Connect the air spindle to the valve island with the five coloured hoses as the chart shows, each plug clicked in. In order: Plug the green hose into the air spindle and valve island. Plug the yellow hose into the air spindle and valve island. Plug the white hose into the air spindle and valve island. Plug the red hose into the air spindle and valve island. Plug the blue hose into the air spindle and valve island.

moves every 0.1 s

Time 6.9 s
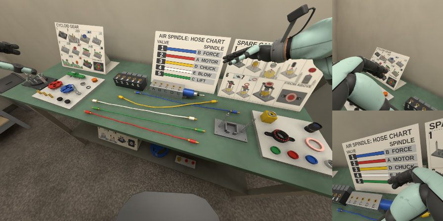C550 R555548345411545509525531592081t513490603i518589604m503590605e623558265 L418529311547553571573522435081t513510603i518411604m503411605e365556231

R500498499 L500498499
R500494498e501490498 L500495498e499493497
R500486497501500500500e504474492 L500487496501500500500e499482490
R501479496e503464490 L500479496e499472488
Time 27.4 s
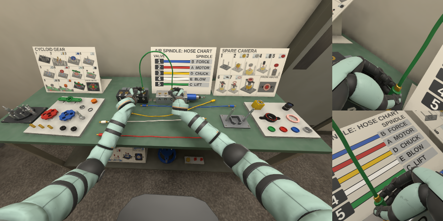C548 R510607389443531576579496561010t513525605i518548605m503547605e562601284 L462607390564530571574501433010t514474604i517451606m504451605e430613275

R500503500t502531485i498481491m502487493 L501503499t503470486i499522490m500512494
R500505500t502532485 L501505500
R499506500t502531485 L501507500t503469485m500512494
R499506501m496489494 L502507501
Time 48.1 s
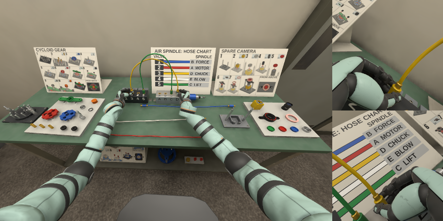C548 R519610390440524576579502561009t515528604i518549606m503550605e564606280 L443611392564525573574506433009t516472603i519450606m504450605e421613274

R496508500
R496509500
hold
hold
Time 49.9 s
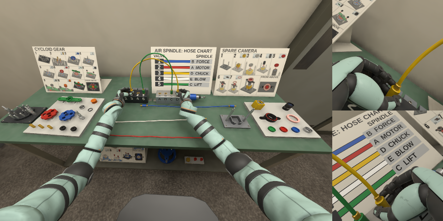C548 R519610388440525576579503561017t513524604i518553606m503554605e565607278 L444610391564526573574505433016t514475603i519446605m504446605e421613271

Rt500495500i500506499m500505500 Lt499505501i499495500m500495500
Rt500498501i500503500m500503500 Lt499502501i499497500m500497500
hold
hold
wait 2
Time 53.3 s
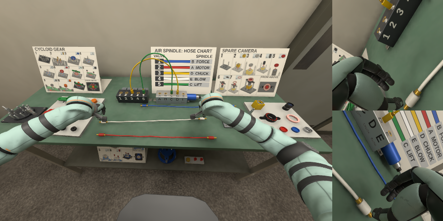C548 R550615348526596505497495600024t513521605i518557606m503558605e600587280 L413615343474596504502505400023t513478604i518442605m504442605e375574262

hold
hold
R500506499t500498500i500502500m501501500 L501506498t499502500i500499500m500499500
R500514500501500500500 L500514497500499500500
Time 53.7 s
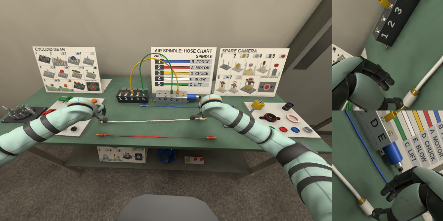C548 R550617348526596506497495600025t513521605i518558606m503558605e600588280 L413617343474596504502505400024t513479604i518442605m504442605e376574262

R501516500 L500516497501498500500i500499500m500499500
R500515499m500501500 L501515498t500501500
R500513499 L501513499
R501510499 L500510499
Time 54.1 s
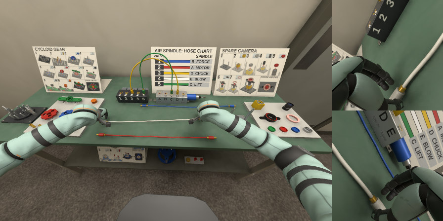C548 R550624348526596506497495600027t513520605i518559606m504559605e599591278 L413624343474597504504506400026t513480604i518441605m504441605e377579261

R501507499 L500507499
R500505499 L501504499
L501501499
R501500499500499500500
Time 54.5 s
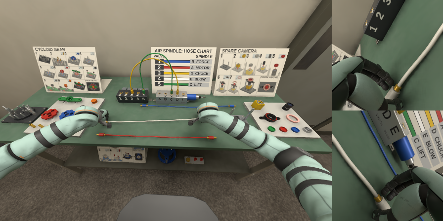C548 R550626348526596506497495600027t512520604i518559606m504559605e599592278 L413626343474596505504506400026t512480604i518441605m504441605e377580261

R501500499
hold
Rt500502500i500496500m500497500 Lt500498500i500502500m500502500
Rt500505500i500494500m500495500 L500500499t500496500i500505500m500505500
Ri500494500m500495500
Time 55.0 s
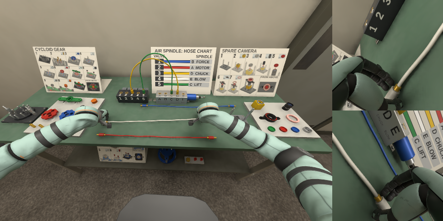C548 R550626348526596506496495600023t512521604i518556606m504557605e599592278 L413626343474597504504506400023t512479604i518443605m504443605e377580261

Rt500505500i500494500m500495500 Lt501496500i500505500m500505500
Rt501504500i500494500m500495500 Lt501496500i500505500m500505500
Rt501505500i500494500m500495500 Li500505500m500505500
Rt501502500i499493499m500495500 Lt501496500i500505500m500505500
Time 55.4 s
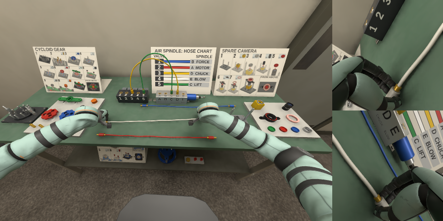C548 R550626348526596506496494600014t512525605i518552606m504552605e599592278 L413626343474596504504506400015t512476604i518448605m504449605e377580261

Rt501503499i499495498m500499499 Lt501501500i500506500m499500500
Rt501511496i499492496m500498498 Lt501499500i500504500m500501500
Rt502518493i499488495m500496497 Lt501492498i500505498m500503499
Rt502520493i499488495m500495498 Lt501484496i499509496m500505498
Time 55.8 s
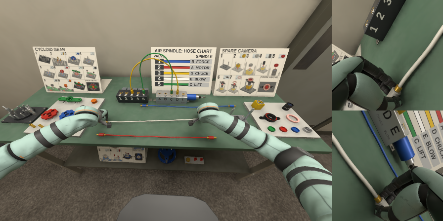C548 R550626348526596506496494600012t512526604i517549605m504550605e599592277 L413626343474596505504506400014t512476605i518450606m503450606e377580261

Lt502480493i499512494m500507497
Ri500487495 Li499512495
Lt502481493i500513495m501507497
hold
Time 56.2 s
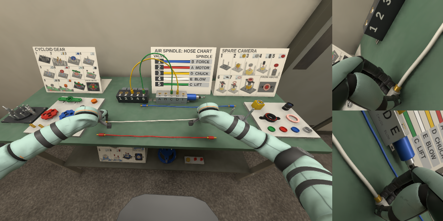C548 R550626348526596506496494600011t512527604i518549605m503550605e599592277 L413626343474596505504506400010t512474604i518451605m503451605e377580261

hold
R501497499498500504500 L500497499498500496500
R501494500497501508500 L500494499497500492500
R501490500496501511500t502515495i499489496 L499491500496500489500t502484495i498511496
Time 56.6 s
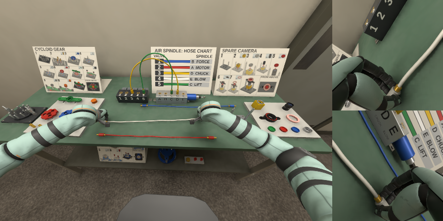C548 R550625348520598504497497600011t512527604i518549605m503550605e600591277 L413626343480598502504503400010t512474604i519452605m504451605e376578260

R501489500495501514500t502513496i499491497m500496498e508492500 L500489500496500486500t502487496i498509497m500506498
R501489500494503516500 L501488499496500484500
R500489501494504516500 L502489500495500483500
R500490502495505517500 L502489502497499484500
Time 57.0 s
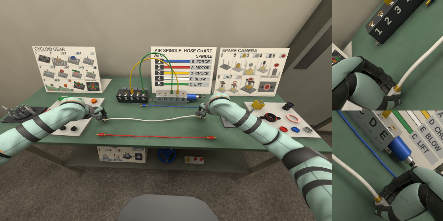C548 R549621348497600495501505600011t512527604i518550605m503550605e604588276 L414621343503600495504495400010t513474604i518451606m504451606e374574258

R499491503496506517500 L504490503499497484500
R499491503499507516500 L506491504502496484500
R498491504502508516500 L507490506505495484500
R498490505504508516500 L508490507507493484500
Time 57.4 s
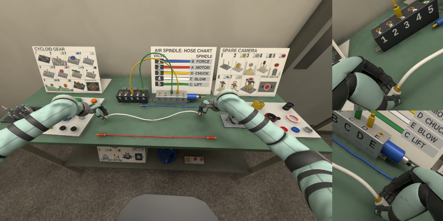C548 R547617350472596494509509599011t512527604i518550605m503550605e605590274 L417618345528596498509496400010t513474604i518451606m504451606e373574256

R498490507505508516500 L510490510507492485500
R497489508505508514500 L511489512508492486500t501485495i499511496m500506497
R497489509505508513500t502514496 L512489513509490487500t501486496i499510496m500505497
R497489510506508512500t502513496 L512489513509488488500t501485495i499511496m500506497
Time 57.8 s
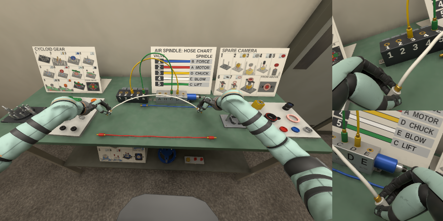C548 R545613355451587506520505598011t512527604i518550605m503550605e605593271 L422613352547587514522504403010t513474604i518451606m504451605e375580255

R497488510506509511500 L513487514509488490500t501483494i499512495
R497487509506509510500t502515495i499490496 L513487515509487491500t502481493i499513494m500507497
R497487510506509510500t502513496i499491497 L514487515509486491500
R495487510506509509500 L515487514509485492500i500512495
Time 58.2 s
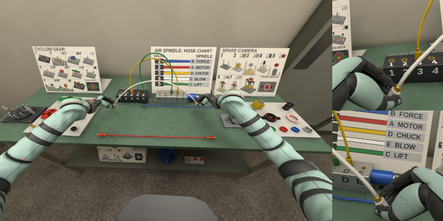C548 R543608360440577520533501595011t512527604i518550605m503550605e602597270 L428608359554576535542512410010t512474604i517451605m503452605e381591257

R495487509505509509500m500497499 L515487513508485492500
R494486508505510509500 L516486512508485492500
R493486507505510509500 L517486511507484493500
R493486507504510509500t502515495i499489496m501496498 L517485511507484493500
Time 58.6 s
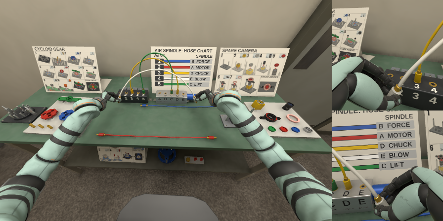C548 R540602365434566535546500589011t512527604i518550606m503550605e596601270 L434602366552564556563515424010t512474604i518452605m503451605e394603261

R493486508504510508500t502513496i499491497m501496499 L518486512506484493500
R491488509504510508500 L518489512505483493500
R490491509503510508500 L518491513505483494500
R490493511503511508500t502514495i500490496 L518493514505483494500
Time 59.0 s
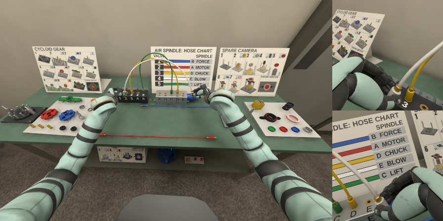C548 R536597370432556548559502581011t512527604i517550606m504550605e588605272 L441597372542554573581512443010t512474604i519452605m503451605e412611268

R490494513504511508500t501513496i500490497 L518494514505483494500
R490495514504510508500t502515495i500489496m500496498 L518495514505483494500e541501517
R490496515504510508500t502516495i499488496m500495498 L518496515505483494500
R490497518505510507500t502518493i499487495m500494497 L517497518506484495500
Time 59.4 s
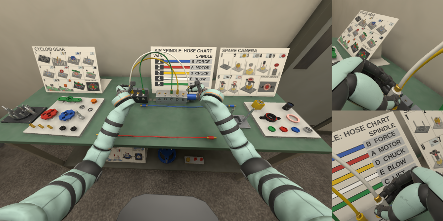C548 R532595377435545561571506571011t512527604i518550606m504550605e577607275 L448595380527545585594506467010t512474604i519452605m503451605e430613275

R490499520507510506500 L516499519508485495500
R492504518509508505500 L512505517509487495500
R494509514510506504500 L508509515509490496500
R497510509509504503500 L505510510508494498500
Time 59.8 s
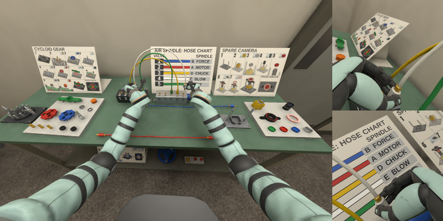C548 R528597386440531573578505562010t512527604i518550606m504550605e567608276 L453597388512532594599502486010t512474604i519452605m503451605e442609280

R499509505507502501500 L503509505507497499500
R499505501t503515495i499489496m500495498e501499500 L501505501t501487496i499509497m501505498
R500501499501500500500t502512496i499491496m500496498e502498502 L500500499501500500500
R500498499 Lt501486496
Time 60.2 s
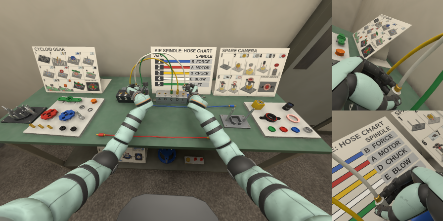C548 R528600387441526576579501561011t512527604i517550606m504550605e567608276 L454600390510525596599502489010t512474604i519451605m504451605e443609281

hold
Ri500491497
hold
hold
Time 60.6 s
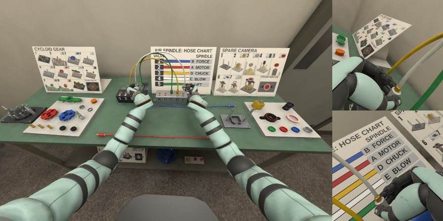C548 R528600388440526576579501561011t512527604i518550605m504550605e567608276 L454600390510526596599502489011t512475604i519452605m504451605e443609281

L499498499
hold
hold
hold
R501496500
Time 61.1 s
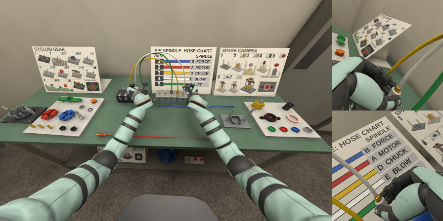C548 R528600388440526576579501561011t512527604i518550606m504551605e567608276 L453600390510526596599502489011t512475604i519452605m504451605e443609281

R501494501
R500494501499500500500
R500495500
R500496499
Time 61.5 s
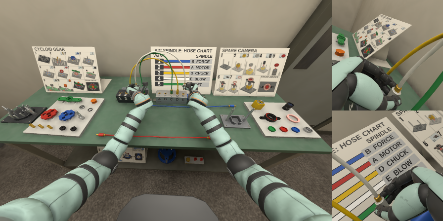C548 R528598388440527576579502561011t512527604i518550606m504551605e567607277 L453600390510526596599502489011t512475604i519452605m504451605e443609281

hold
hold
hold
R500503498 L500502498499500499500
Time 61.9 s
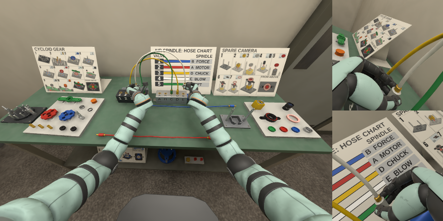C548 R528598388440527576579502561011t512527604i518550606m504551605e567607277 L453600390510526596599502489011t512475604i519452605m504451605e443609281

R500508496 L499506498498500498500
R500510496500500499500 L499508498497500497500e499499501
R500510498 L500508498497500497500
R500509499 L500507499t503485496
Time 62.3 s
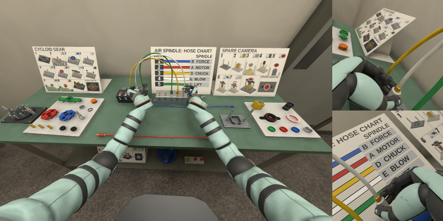C548 R528603388441528576579501561011t512527604i518550606m504551605e566609275 L453604390511529595599498489011t512475604i519452605m504451605e443609280

R500507498 L499506499
R500505498 L499504499
R500505499499500500500 L500503499
R500504499 L500502499
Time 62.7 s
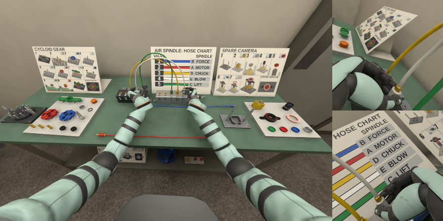C548 R528606388441528575579502561011t512527604i518550606m504551605e566610274 L453607390511529595599498489010t513474605i519451606m504451605e443610280

R500503499 L500502498
hold
Rt502513496 Lt501485495i498510496
Rt502515495i499489496m500495498 Lt501483494i498511496
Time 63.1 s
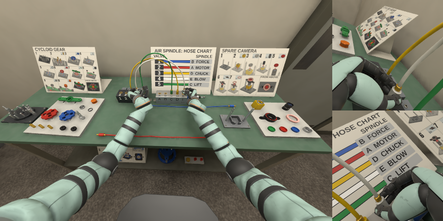C548 R528607388441528575579502561011t512527604i518550606m504551605e566610275 L453607390511529595599498489010t513474605i518451606m504451605e443610280

Rt502517495i499488496m500494498 Lt501481493i498512495m500507497
Rt503518494i499487495 Lt502481493i499513495
hold
L501500500t501481493
